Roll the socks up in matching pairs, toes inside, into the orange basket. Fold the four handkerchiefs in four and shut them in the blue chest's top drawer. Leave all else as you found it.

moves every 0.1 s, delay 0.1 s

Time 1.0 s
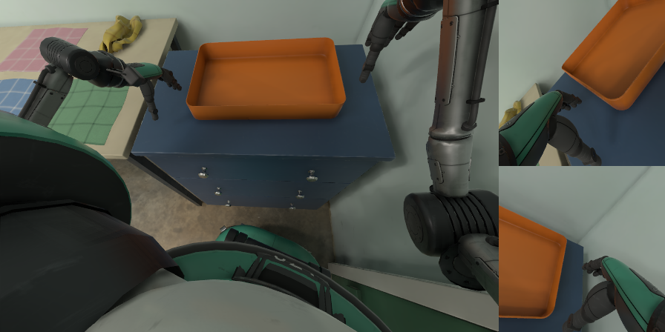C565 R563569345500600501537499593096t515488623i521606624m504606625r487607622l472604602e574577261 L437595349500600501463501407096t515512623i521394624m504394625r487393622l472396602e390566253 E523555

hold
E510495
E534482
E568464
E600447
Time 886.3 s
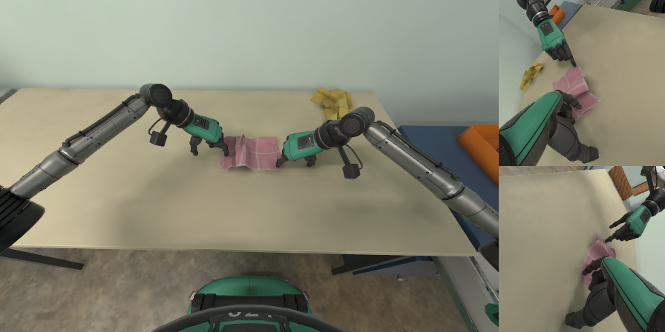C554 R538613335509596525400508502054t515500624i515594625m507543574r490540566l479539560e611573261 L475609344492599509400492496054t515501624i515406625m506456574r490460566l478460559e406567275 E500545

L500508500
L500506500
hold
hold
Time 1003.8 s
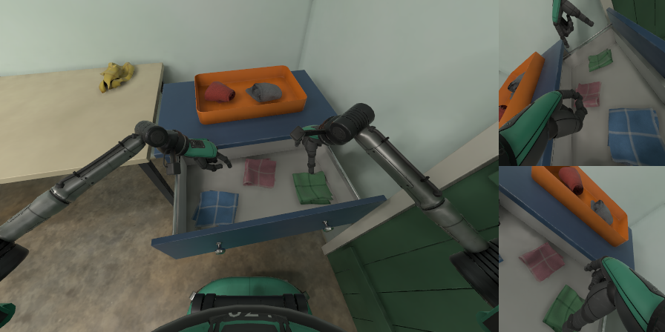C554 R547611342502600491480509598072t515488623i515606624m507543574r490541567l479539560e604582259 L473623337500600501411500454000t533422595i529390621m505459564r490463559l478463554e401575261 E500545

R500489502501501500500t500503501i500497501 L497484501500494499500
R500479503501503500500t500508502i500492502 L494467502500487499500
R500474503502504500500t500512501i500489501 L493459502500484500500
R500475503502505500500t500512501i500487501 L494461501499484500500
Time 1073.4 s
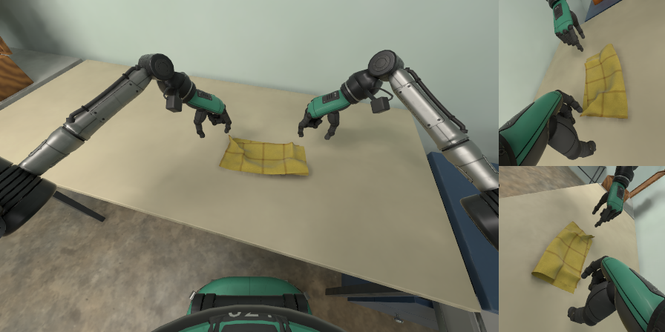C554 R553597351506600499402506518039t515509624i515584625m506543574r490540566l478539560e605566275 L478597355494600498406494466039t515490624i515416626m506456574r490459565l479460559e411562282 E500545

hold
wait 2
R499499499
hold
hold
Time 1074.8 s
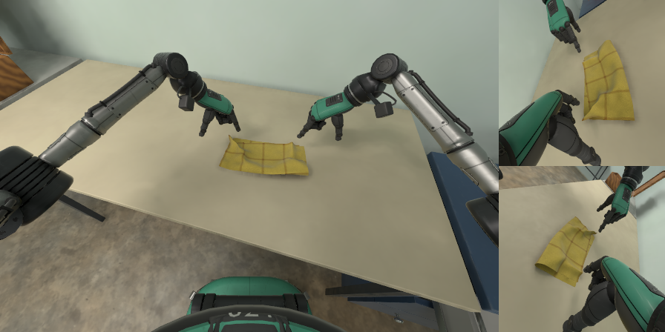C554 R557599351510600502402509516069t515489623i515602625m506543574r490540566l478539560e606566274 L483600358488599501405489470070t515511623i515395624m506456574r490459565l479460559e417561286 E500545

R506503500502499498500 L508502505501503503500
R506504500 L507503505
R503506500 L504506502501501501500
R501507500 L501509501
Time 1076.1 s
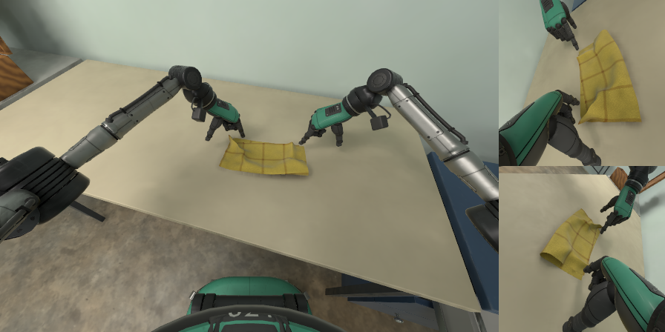C554 R559607352512599505402511515070t515488623i515602625m506543574r490540566l478539560e606567272 L485608360485599502405486473071t515512623i515394624m506456574r490459565l479460559e422563287 E500545

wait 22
R499502500 L500501500
R498504500501500499500 L500503500
R498505500 L499505500
R498504500 L499505500
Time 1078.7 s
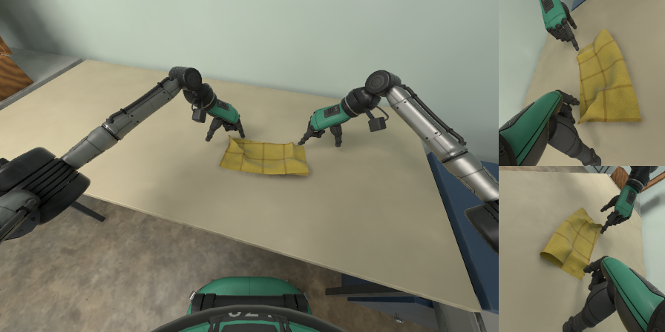C554 R559608352513599505402512516070t515488623i515602625m506543574r490540566l478539560e606568272 L485609360485599502405486473071t515512623i515394624m506456574r490459565l479460559e422564287 E500545

R498505500500499500500 L500505501
R498505500 L500504501501501500500
R498505500 L500504500
R497504499 L499504500
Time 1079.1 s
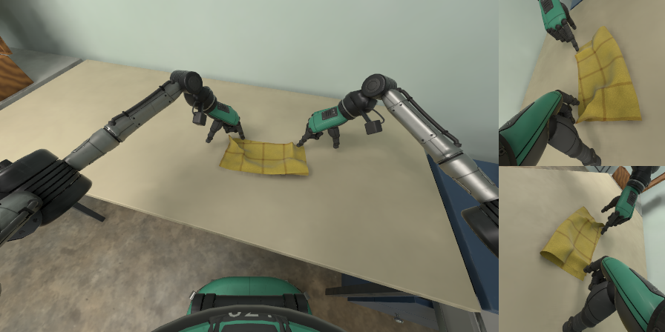C554 R558610352513599505402512515070t515488623i515602625m506543574r490540566l478539560e606568272 L485611361485599503404486474071t515512623i515394624m506456574r490459565l479460559e422564287 E500545

R498502499 L499503500
L500501500
R500500500
hold
Li501500500
hold
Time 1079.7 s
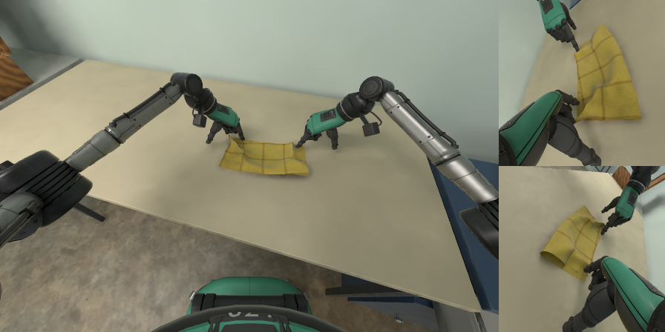C554 R557611352513599506402512515070t515488623i515602625m506543574r490540566l478539560e605569272 L485612361485599503404486474071t515512623i515395624m506456574r490459565l479460559e422565287 E500545

L500501500
L500502500
L500503499i500498499
Li500497499
hold
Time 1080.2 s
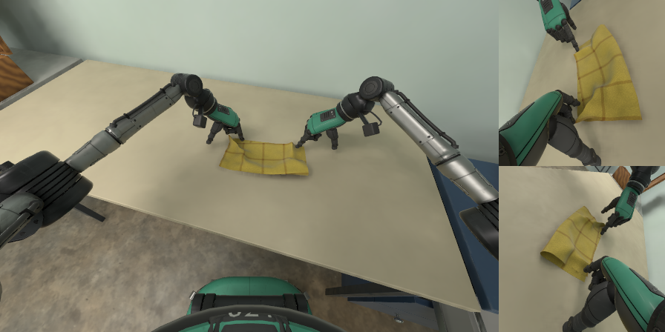C554 R557611352513599506402512515070t515488623i515602625m506543574r490540566l478539560e605569272 L485612361485599504404487474070t515512623i515397624m506456574r490459565l479460559e422565287 E500545

Li500496499
hold
L500502500
Li501498499
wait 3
R500501500
hold
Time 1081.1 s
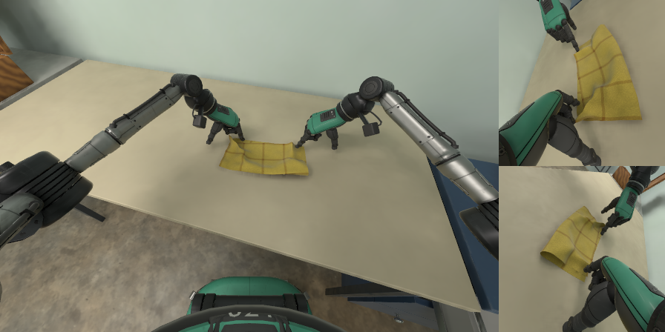C554 R557611352513599506402512515070t515488623i515603625m506543574r490540566l478539560e605569272 L485613361486599504404487474071t515512623i515395624m506456574r490459565l479460559e422565287 E500545

hold
R500501500 Li501496499
hold
hold
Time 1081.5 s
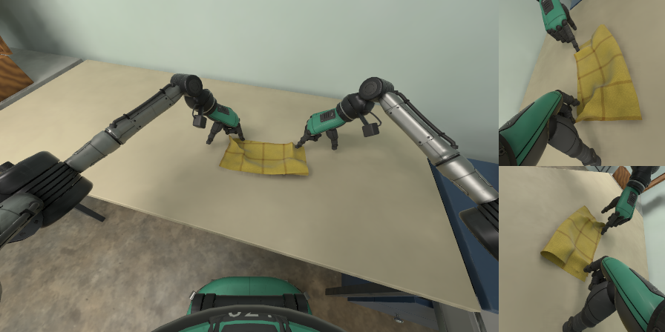C554 R557612352513599506402512515070t515488623i515603625m506543574r490540566l478539560e605569272 L485612361486599504404487474071t515512623i515395624m506456574r490459565l479460559e422565287 E500545

hold
Li500498499
hold
R503500500 Li500499499
R505501499
R506501499
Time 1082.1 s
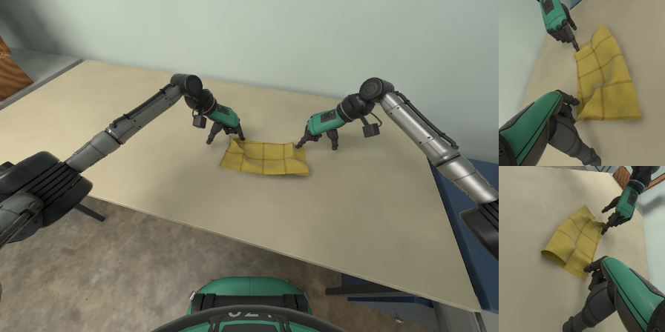C554 R558612352513599506402512515070t515488623i515603624m506543574r490540566l478539560e605569272 L485613361486599504404487474071t515512623i515394624m506456574r490459565l479460559e422565287 E500545

R506500499
R506500499
R506500499
R505501499500500501500
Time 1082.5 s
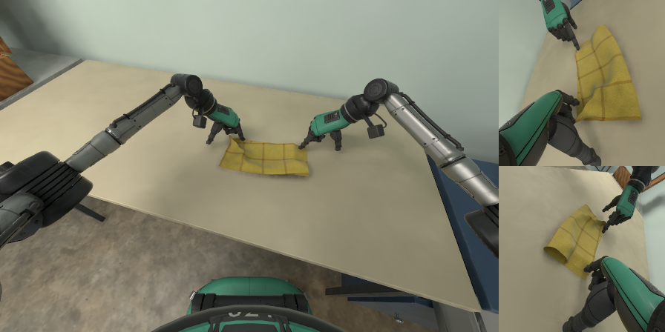C554 R561612351513599506402512515070t515488623i515603624m506543574r490540566l478539560e607569271 L485613361486599504404487474071t515512623i515395624m506456574r490459565l479460559e422565287 E500545

R505501499
R506501499
R506500499
R503500499
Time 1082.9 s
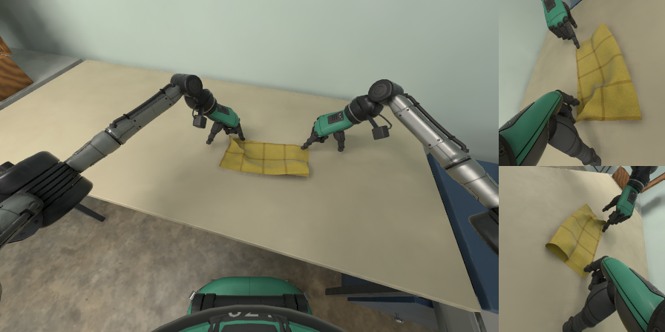C554 R563612351512599506402511515071t515488623i515604624m506543574r490540566l478539560e608569270 L485613361486599504404487474071t515512623i515395624m506456574r490459565l479460559e422565287 E500545

Ri501502499 Li501497498
Li501496498
Ri501503499
Li500495498
Ri500505498
Li500495498
hold
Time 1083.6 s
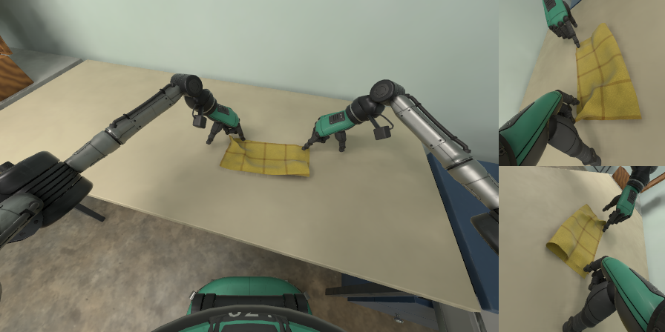C554 R563612351512599506402511515071t515488623i516604624m506543574r490540566l478539560e608569269 L485613361485599504404487474072t515512623i515393623m506456574r490459565l479460559e422565287 E500545

Ri500504498
Li501499499
Ri500505498 Li501501500
hold
hold
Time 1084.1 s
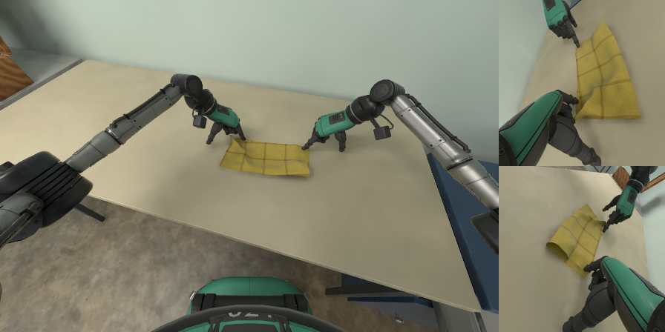C554 R563612351512599506402511515071t515488623i515604624m506543574r490540566l478539560e608569269 L485613361485599504404487474073t515512623i515391622m506456574r490459565l479460559e422565287 E500545

R500500500i500501499 Li500499499
Ri500499500
hold
Ri500502499
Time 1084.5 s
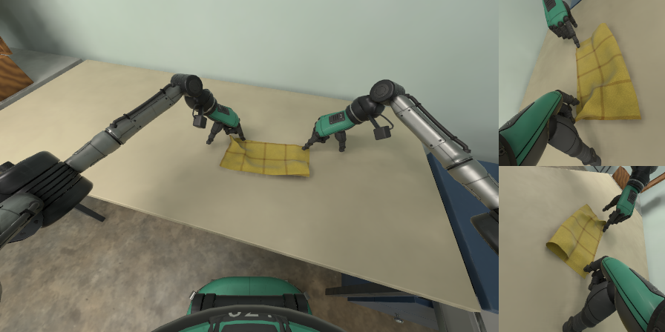C554 R563612351512599506402511515070t515488623i515603625m506543574r490540566l478539560e608569269 L485613361485599504404487474072t515512623i515393623m506456574r490459565l479460559e422565287 E500545

Ri500504499
Ri500505498
hold
Ri500504498
Ri500505498 Li501497498
hold
Ri500505498 Li501497498
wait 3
Li501496498
hold
hold
Li500496498
hold
R501500500
R502500500
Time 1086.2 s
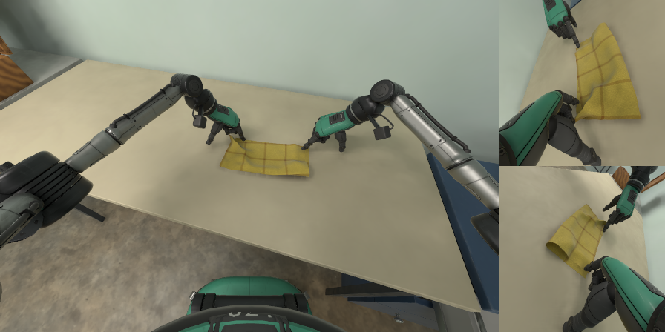C554 R563612351512599506402511515072t515488623i515606624m506543574r490540566l478539560e608569269 L485613361485599504404487474072t515512623i515393623m506456574r490459565l479460559e422565287 E500545

R503500500i500502499
R504500500i500501500
R504500500i500501500
R504500500
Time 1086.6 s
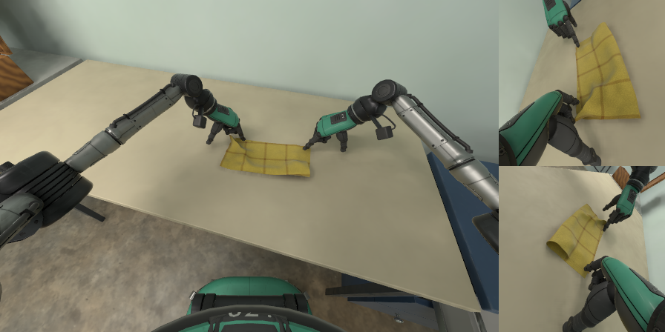C554 R565612351512599506402511515072t515488623i515606623m506543574r490540566l478539560e608568269 L485613361485599504404487474072t515512623i515392623m506456574r490459565l479460559e422565287 E500545

R504500500499500499500i500499500
R504500500
R503500500
hold
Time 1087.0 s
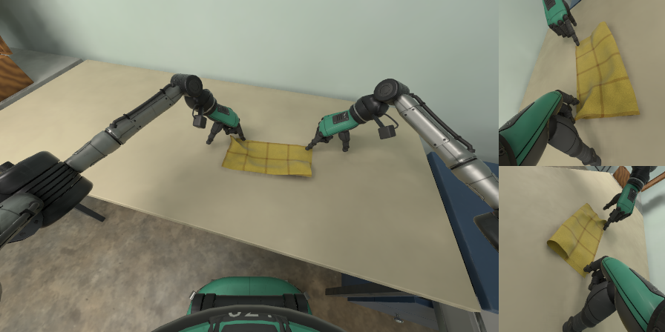C554 R566612351512599505402512515070t515488623i515603624m506543574r490540566l478539560e609568269 L485613361485599504404487474072t515512623i515392623m506456574r490459565l479460559e422565287 E500545

Ri500503499
Ri500504499
hold
Ri500503499
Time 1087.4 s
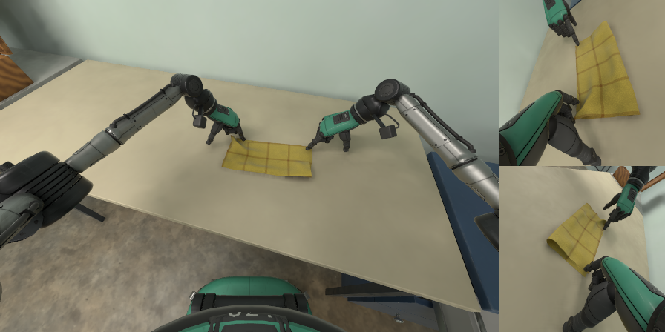C554 R567612351512599505402512515071t515488623i515605624m506543574r490540566l478539560e609568269 L485613361485599504404487474072t515512623i515392623m506456574r490459565l479460559e422565287 E500545

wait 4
Ri500499500
hold
hold
Li501496498
